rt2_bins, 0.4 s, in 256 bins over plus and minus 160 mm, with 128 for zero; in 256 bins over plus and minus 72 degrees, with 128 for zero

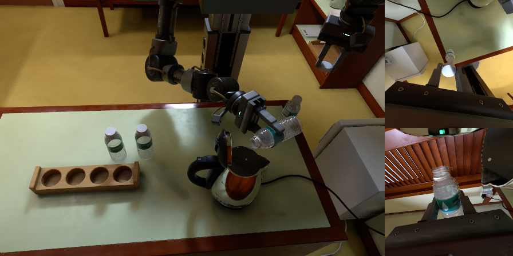R 662 -55 1065, 88 47 6, 8 -2 -100, 46. L 487 124 1141, 0 1 -100, -56 -83 0, 31. Camera 998 -328 1568, -59 11 -80, 10 99 5

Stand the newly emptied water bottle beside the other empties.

0 125 129 127 80 103 132 158 128 128 128 128 128 128 206
